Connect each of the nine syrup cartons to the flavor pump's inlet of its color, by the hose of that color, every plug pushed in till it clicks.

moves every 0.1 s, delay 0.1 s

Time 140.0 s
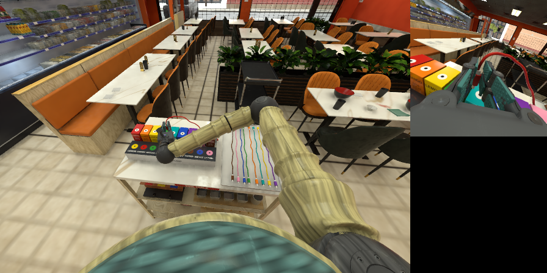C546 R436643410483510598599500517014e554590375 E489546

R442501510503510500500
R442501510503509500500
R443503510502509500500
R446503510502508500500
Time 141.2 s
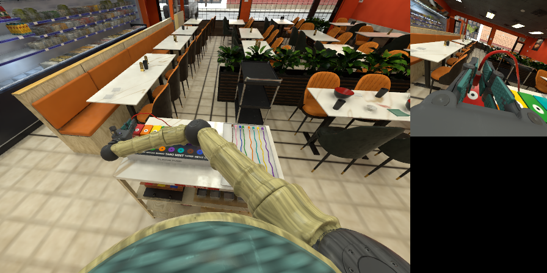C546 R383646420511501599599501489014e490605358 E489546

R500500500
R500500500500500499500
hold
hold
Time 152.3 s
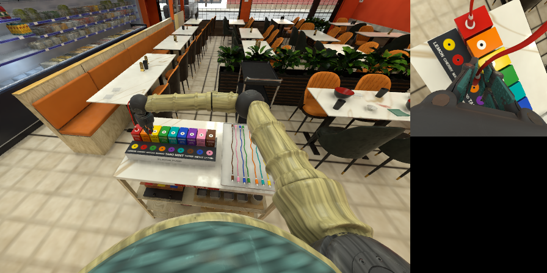C546 R411646405480593532580497560014e541583376 E489546

R480518485524529510500
R479518493528528509500
R480523496529526506500
R483520500528523504500
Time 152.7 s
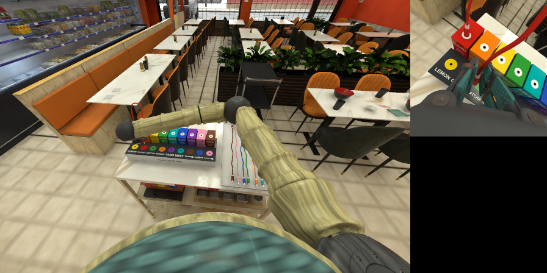C546 R402654398488573567598498520014e527589374 E489546

R487518501523518502500
R492515502516513501500
R496510504508507500500
R500507504503503500500
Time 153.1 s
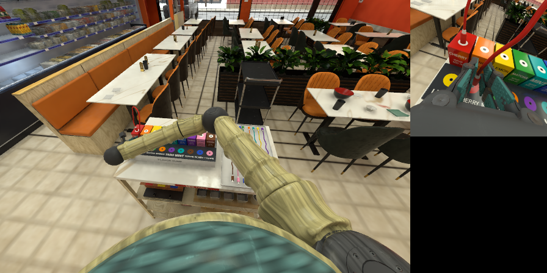C546 R397661398506547588600500493014e506597367 E489546

R501503503
hold
hold
hold
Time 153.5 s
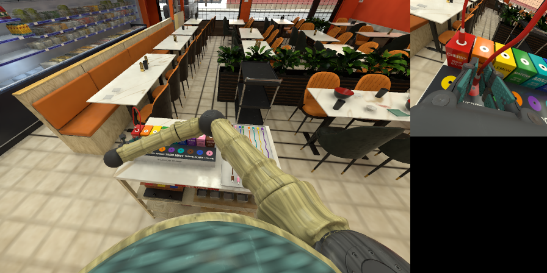C546 R396663399508545589600501490014e504598366 E489546

R500500500
hold
R500502500
R501507499499500500500
R502511498498501500500
R502509499
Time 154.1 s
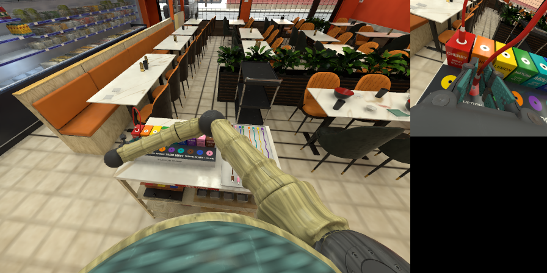C546 R397664399508545589600500490014e504599366 E489546

R501506500
R501507502
R501508503
R501506502
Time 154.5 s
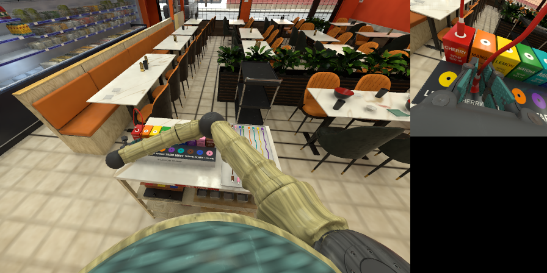C546 R397668400509546588599500489014e504601365 E489546

R500507502
R500508501
R499506500
hold
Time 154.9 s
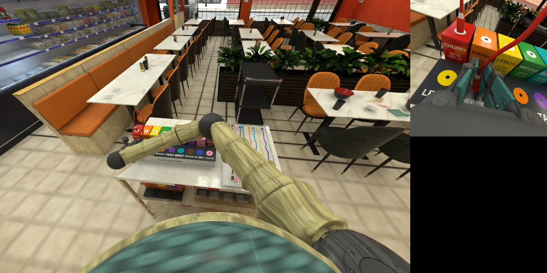C546 R397670400509546588599500490014e504602365 E489546

hold
R500510500
R500514501
R500515501
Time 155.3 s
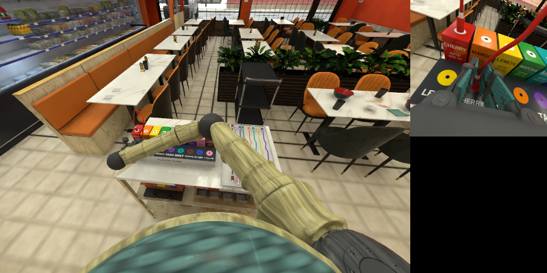C546 R397670400509546589599500489014e503603365 E489546

R500515501
hold
hold
R500510501
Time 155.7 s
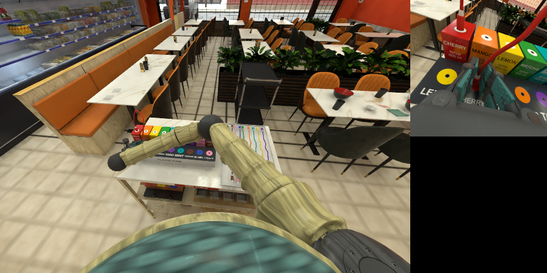C545 R397671400509544589599501489014e502604365 E489546

R500506501
R500505501
hold
hold
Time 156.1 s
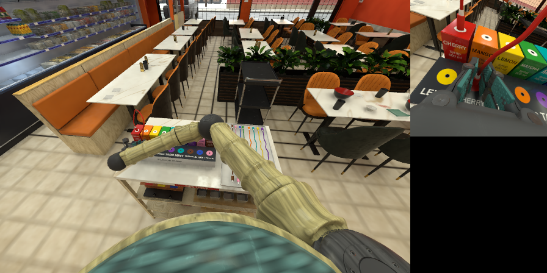C546 R397671400509545589599500489014e503603365 E489546

R499500500500500500500
hold
hold
hold
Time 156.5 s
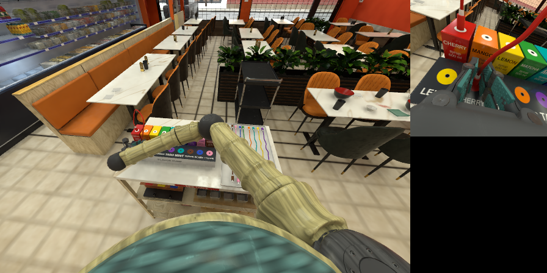C546 R397671399509545589599500489014e503603364 E489546

R500500499500500500500
hold
hold
hold
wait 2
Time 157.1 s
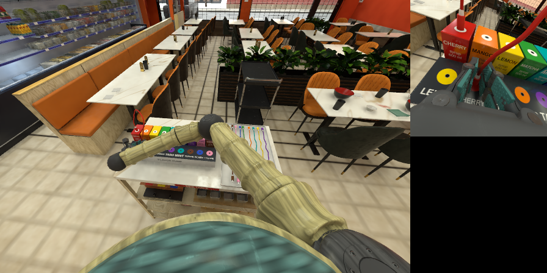C546 R397671399509545589599500489014e503603364 E489546

hold
hold
R500500500500500500513
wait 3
R500499499
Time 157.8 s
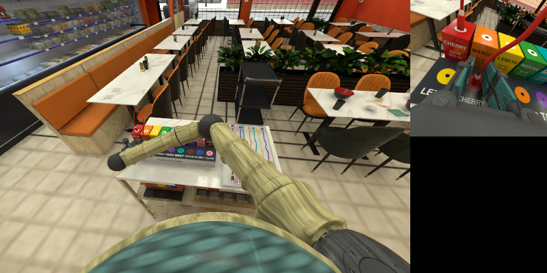C546 R397671399509545589599500489027e503603364 E489546

R500499497499500500500
R500498493498500500500
R501494487
R504489480
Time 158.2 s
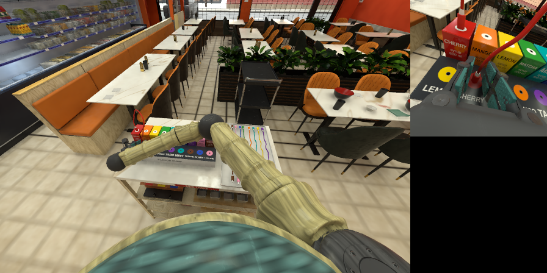C546 R398670397509546588599500489027e504603364 E489546

R513489473
R523491470
R535496471
R546500476
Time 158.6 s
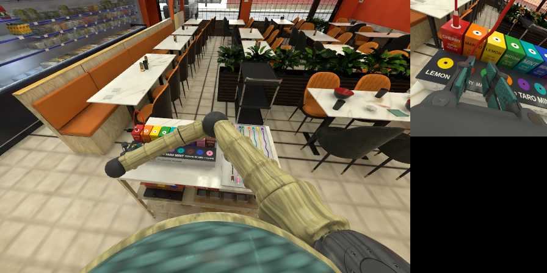C546 R405666386509546588599500490027e508601366 E489546

R553502482
R556501488
R558500493
R560500495
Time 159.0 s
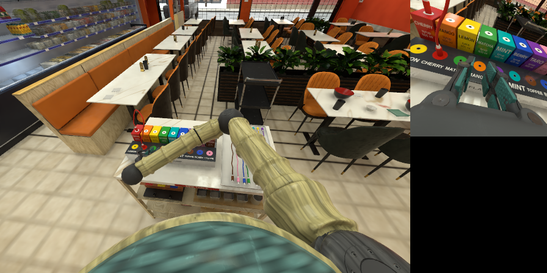C546 R427666378508546588600500490027e524601371 E489546

R560499497
R560499497
R560499497e553489503
R560499497
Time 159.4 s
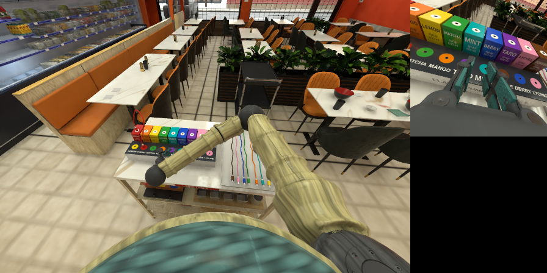C546 R453665377509546588600500490027e547598374 E489546

R559499497
R560499497
R561498498499500500500
R560498498497500500500
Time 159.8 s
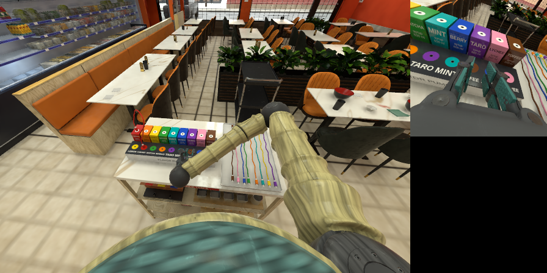C546 R478665376508546588600500490027e571594373 E489546

R561498498493501500500
R560500499488501501500
R559504500484500501500
R556508500481500502500
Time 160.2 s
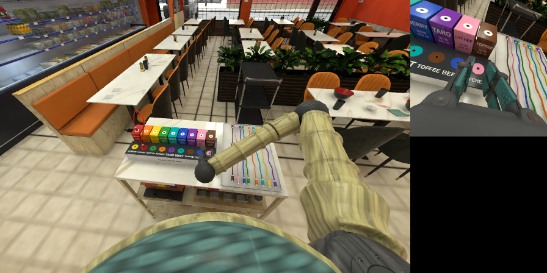C546 R504665375508558581600500490027e601587365 E489546

R554513495478501502500
R553516489477501502500
R549516480477501502500
R545514472478501503500
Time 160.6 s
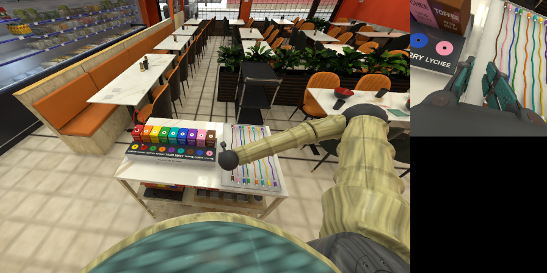C546 R528671372506581559599500489027e632579347 E489546

R542510466479501503500
R542507462479501502500
R542505461480501502500
R543504462480501502500
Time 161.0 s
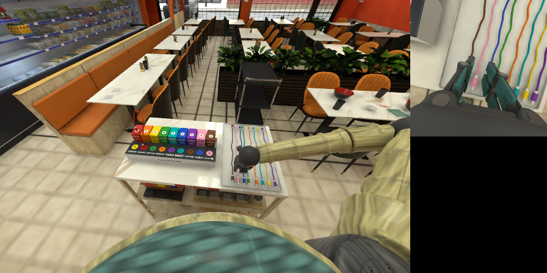C546 R546675357503595531599501488027e653576326 E489546

R541503464481501502500
R536502469483501501500
R527501476487501500500
R518501485491501500500
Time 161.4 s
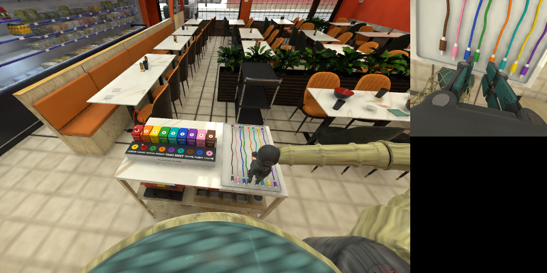C546 R563676343500600507599501486027e667576302 E489546

R510501492494500500500
hold
hold
R499500500500500499500
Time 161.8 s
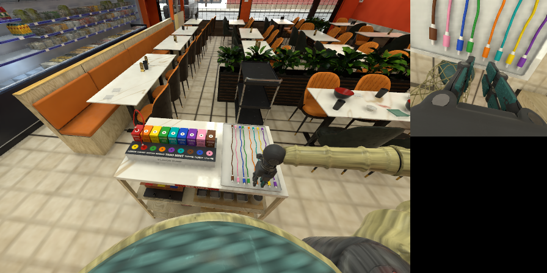C546 R567676339499600500599501486027e671577295 E489546

hold
R500499500500500499497
R501502504
R503506510
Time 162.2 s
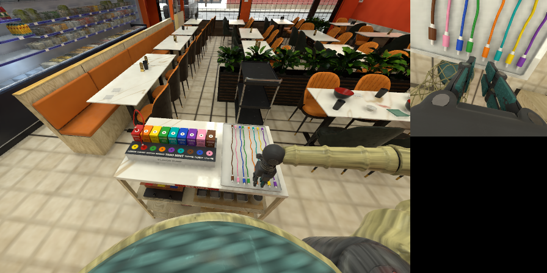C546 R567676340500600500599500486024e670576296 E489546

R506513518500499500500
R508518525500498500500
R507521523
R505521516501499500500e496504509
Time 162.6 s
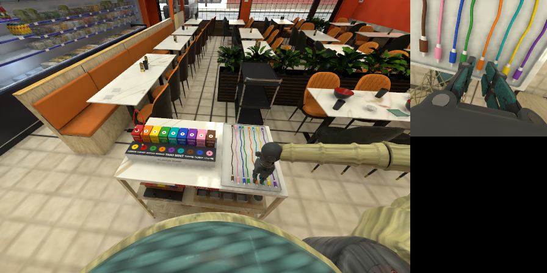C546 R569682348500600499599500488024e669576300 E489546

R503519508e497506506
R501515502
R499510500
R499507500
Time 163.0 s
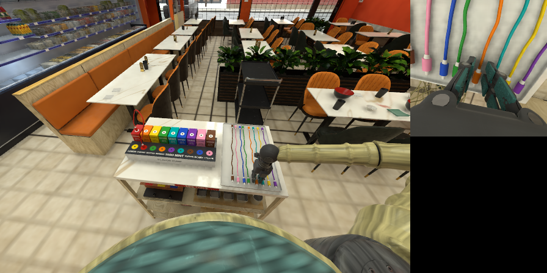C546 R571690351500600500599500488024e667578304 E489546

hold
R500501499500500500476
hold
hold
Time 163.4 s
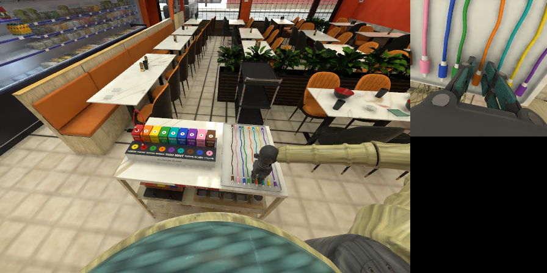C546 R571691351500600500599500488021e666578305 E489546

R501500500
hold
hold
hold
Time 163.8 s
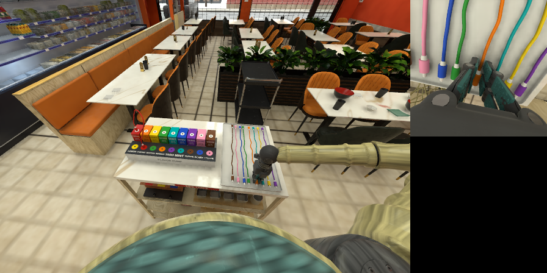C546 R571691351500600500599500488014e666578304 E489546

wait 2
R499494501
R498486503501500500500
R495477509506500500500
R490470515511500499500
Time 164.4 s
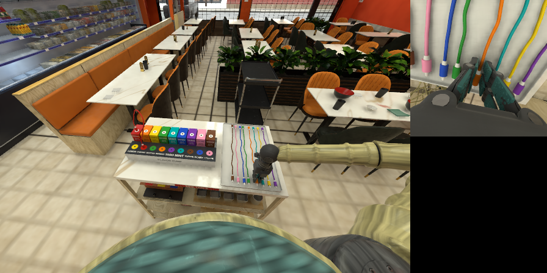C546 R571689352500600501599500488014e667577303 E489546

R483466524518500498500
R477465533524500497500
R472466538529499496500
R470467541533498496500
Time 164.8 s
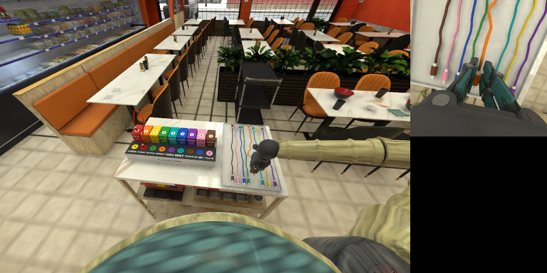C546 R564675362503597525599500488014e666575305 E489546

R468468542534496497500
R468468541534494498500e483506530
R468467541535493498500
R468468540534492499500
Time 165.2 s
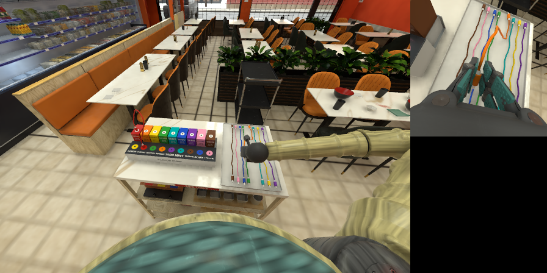C546 R551661380504574567600500494014e659574318 E489546

R465470538532490500500
R462474533528489501500
R457480526522489502500
R452487519516490502500e471511531
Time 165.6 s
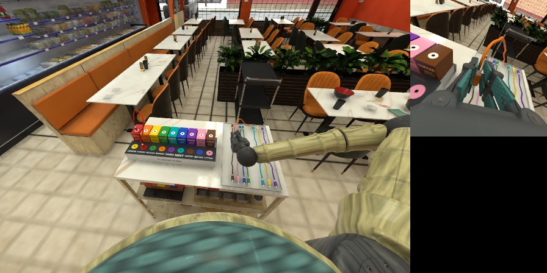C546 R537647396493537593600500507014e650577330 E489546

R447493514510491501500e466510534
R442496510506491500500
R440498508504492500500
R441498507503494501500
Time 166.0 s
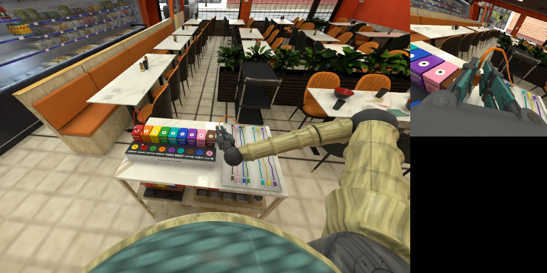C546 R514644402480521596598500521014e635581344 E489546

R442499506503496501500
R442499507503497500500
R442499507503499500500
R442499507503501501500
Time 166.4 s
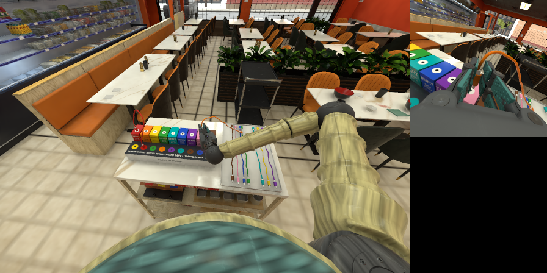C546 R489643406473516595596500527014e614584359 E489546

R442499507503503501500
R442499507503505500500
R442499507503507500500
R442500506503508501500
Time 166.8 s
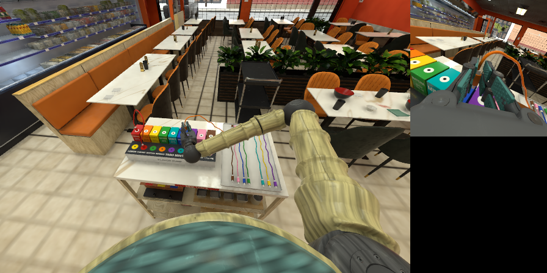C546 R464643409477511597597500523014e587589370 E489546

R443500506503509501500
R443500507503509500500
R443502507503509500500
R443503507503509500500
